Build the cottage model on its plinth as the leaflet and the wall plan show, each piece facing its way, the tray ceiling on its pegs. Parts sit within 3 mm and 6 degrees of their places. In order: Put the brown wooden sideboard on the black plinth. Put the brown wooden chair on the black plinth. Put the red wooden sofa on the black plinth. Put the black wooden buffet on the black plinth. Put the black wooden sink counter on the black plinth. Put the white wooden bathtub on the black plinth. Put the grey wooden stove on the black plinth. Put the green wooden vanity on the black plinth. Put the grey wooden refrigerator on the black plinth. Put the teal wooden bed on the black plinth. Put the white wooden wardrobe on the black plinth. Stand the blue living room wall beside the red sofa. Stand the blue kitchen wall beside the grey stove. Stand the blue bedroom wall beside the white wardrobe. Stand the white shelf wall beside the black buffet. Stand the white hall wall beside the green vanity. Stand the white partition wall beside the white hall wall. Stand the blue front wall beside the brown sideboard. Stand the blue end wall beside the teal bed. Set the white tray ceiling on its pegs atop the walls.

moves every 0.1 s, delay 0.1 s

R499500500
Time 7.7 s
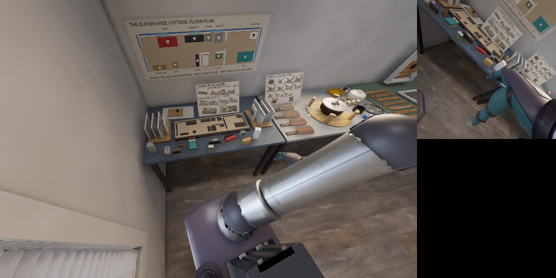C551 R602676339500600500465500594096t515488623i521606624m504606625r487607622l472604602e578549287

hold
Ri501500500r500489501l500498501
R499499499i502500500m501500500r500458494l502476507
Ri502500500m502500500r502437467l506446496
R499499499m502500500r503450448l507439468
Rl505462455
Rl501489465
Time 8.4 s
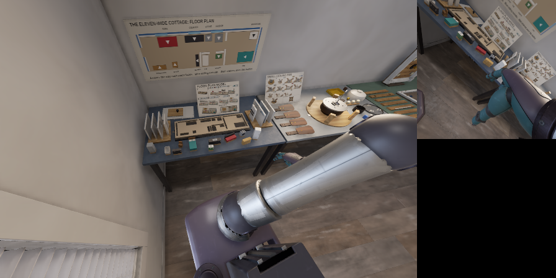C551 R602676339500600500465500594096t515488623i523606624m506606625r490540580l478541586e578549287

Rl500500486
Rt500501500m500499500r500501495l501500495
R499496500l501501497
R499491500r500500498l501500498
R499487500r500500499l500501499
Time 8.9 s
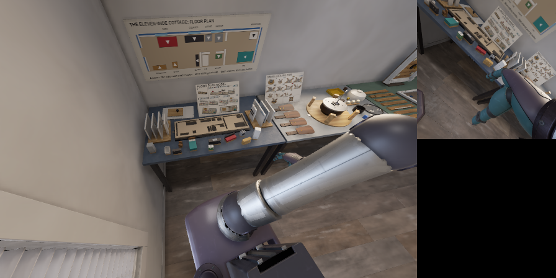C551 R602675339500600500465500594096t515489623i523606624m506606625r490540567l479538561e578549287

R499485499
R499488499
R499492499
hold
hold
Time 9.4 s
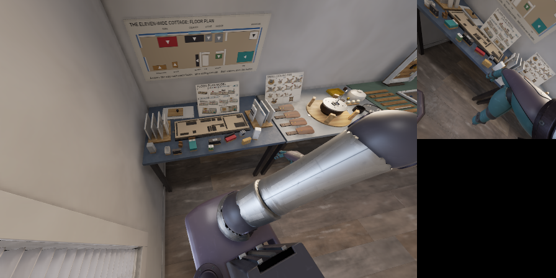C551 R602671339500600500465500594096t515489623i523606624m506606625r490540566l479539560e575547286

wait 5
R499499500
hold
hold
hold
B501500499
B508499496
B521497492
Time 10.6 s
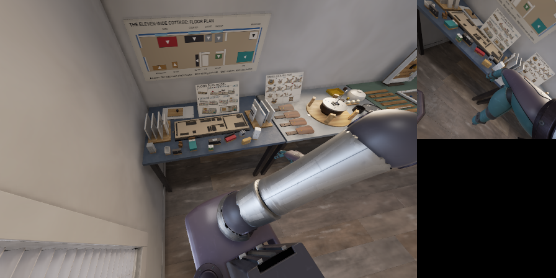C551 R602670339500600500465500594096t515489623i523606624m506606625r490540566l479539560e574546287

B534494487
B545492482
B554490477
B560489475
B564488474
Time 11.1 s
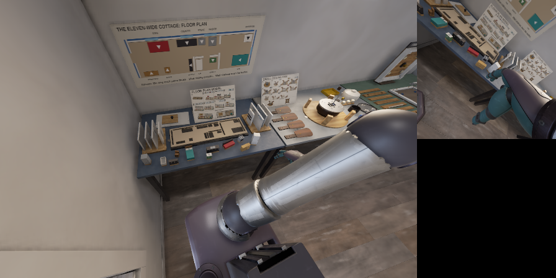C551 R602670339500600500465500594096t515489623i523606624m506605625r490540566l479539560e575546284

B564488473
B562489474
B557490476
B550491479
B540493483
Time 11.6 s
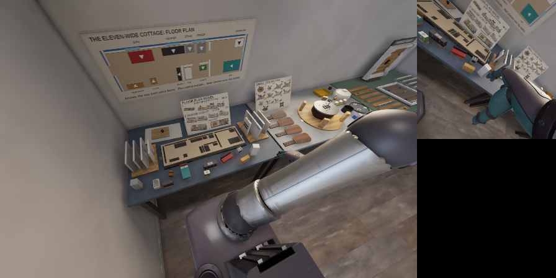C551 R602671339500600500465500594096t515489623i523606624m506605625r490540566l479539560e575546283

R500499497 B528496488
B515498494
hold
hold
hold
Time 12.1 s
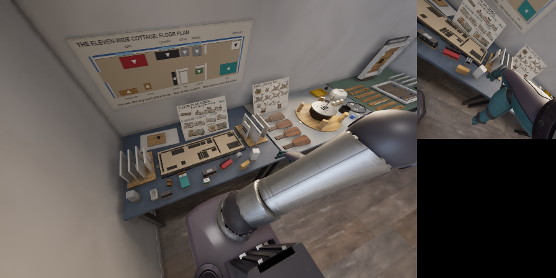C551 R602670338500600500465500594096t515489623i523606624m506605625r490540566l479539560e575546286

hold
hold
hold
hold
hold
hold
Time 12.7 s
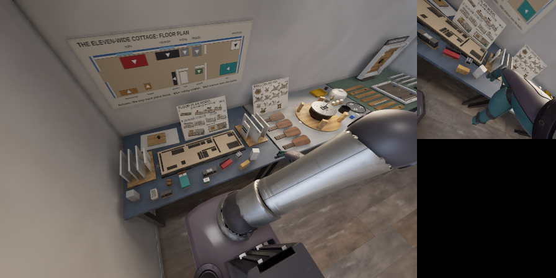C551 R602671339500600500465500594096t515489623i523606624m506605625r490540566l479539560e575546286

R500500501500501500500
R501500505500503500500
R505502512500508500500
R509503521499514500500
R513505531499521500500
R516506540499528501500
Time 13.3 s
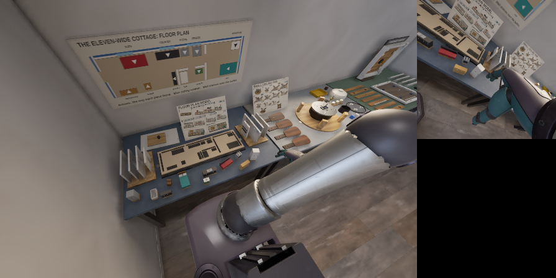C551 R604671342500600500471500596096t515489623i523606624m506605625r490540566l479539560e575547288

R518508547499535502500e500508526
R520508553500542503500e499510531
R519510556500548504500e497511535
R517511556501553506500e495513538
R512513554501558508500
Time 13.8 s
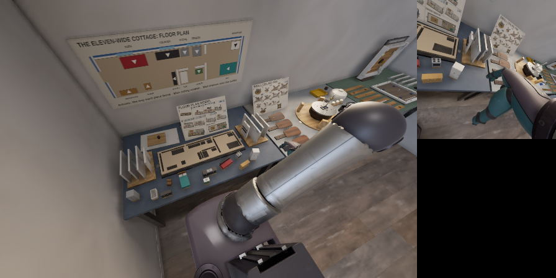C551 R612675362495600499525502597096t515489623i523606624m506605625r490540566l479539560e575551301

R506515550501562509500
R498517544501564509500
R488519537501566509500
R478520527500567509500e481518543
R468522517499567508500e473518546
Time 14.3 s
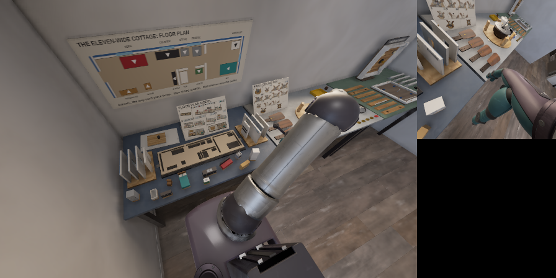C551 R613681379486599508584507554096t515489623i523606624m506605625r490540566l479539560e571556314

R456523507497565507500e469519546
R447522498495562505500e467519543
R440520491492558503500e466518539
R436516484490553501500e466518535
R434513480489548500500e467517530
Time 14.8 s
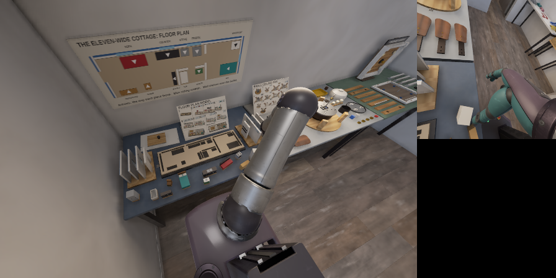C551 R598689384488598517594516470096t515489623i523606624m506605625r490540566l479539560e560563331

R436508479488542498500e469515525
R440505478488536498500e472514521
R447502480489529497500
R456501483490522498500
R467499487493516498500
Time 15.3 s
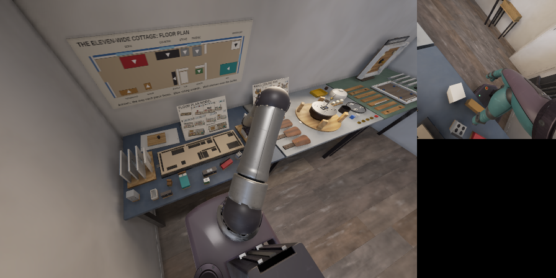C551 R575693376498600507563507423096t515489623i523606624m506605625r490540566l479539560e549569341

R479499491495510499500
hold
hold
hold
hold
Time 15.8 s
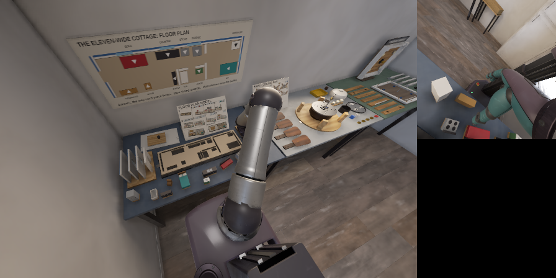C551 R566693373500600500551500414096t515489623i523606624m506605625r490540566l479539560e546571343

hold
hold
R500499498
hold
hold
R500500498
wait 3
R500514499t500513501i500489501m500492500e508512505
R501530498t500517501i500485501m500488500e511523510
R501547498t500515501i500487500m500488500e511536516
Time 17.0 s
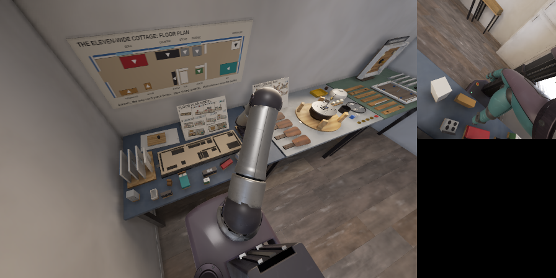C551 R566694373500600500551500414096t515492624i523602625m506604625r490540566l479539560e546571343

R500555499t500513500i501489500m500488500
R500551499t500514500i501488500m500488500
R499542499t500514500i500488500m500488500
R500526498t500504500i500489500m500488500
Rt500502500i500495500m500490500
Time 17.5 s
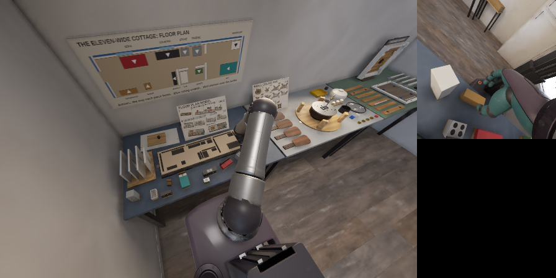C551 R566713372500600500551500414050t515516624i524580625m506583625r490540566l479539560e549586349

R500505498t500502500i500496500m500495500
Rm500497500
Ri500497500m500498500
Rt501511498i499493499m500493498r500500498l500500498
Rt500501500i500501500m501500500r500500499l500500499
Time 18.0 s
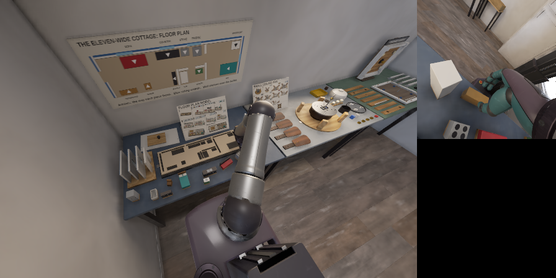C551 R566716372500600500551500414038t515520624i524573625m506573625r490540566l479539560e549589350

Ri500502500m500502500r499500500
Rr500500501l500500501
hold
hold
R500507499500498500500
R500515499500497500500
